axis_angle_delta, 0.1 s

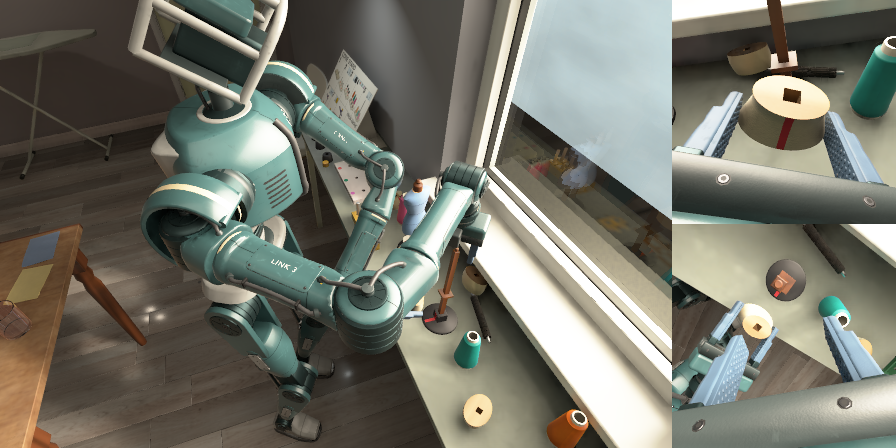R 475 -28 302, 3 12 -99, 96 -27 0, 68. L 406 -34 121, 83 38 -41, 28 -92 -29, 71. Base. Camera 391 -597 941, -20 68 -71, 98 20 -8

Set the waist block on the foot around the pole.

right position: -0.1 0.0 0.0; rotation: -0.36 -0.06 -0.93 3.7
left position: -0.7 0.7 -3.0; rotation: -0.92 -0.13 0.37 8.8; gripper: 6.1
base: 0.0 0.0 0.0
